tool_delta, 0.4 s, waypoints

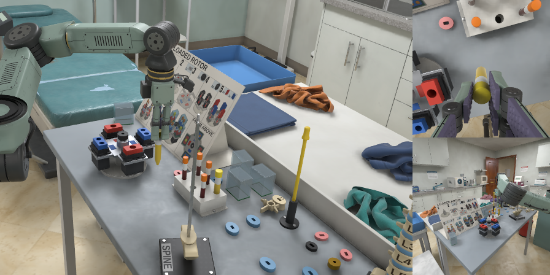R -74 585 1091, 0 100 1, 30 0 -95, 18. Base. Camera 788, 4 48 88, 100 -8 0

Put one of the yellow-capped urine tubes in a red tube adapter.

R454411478500499500497 B500500500
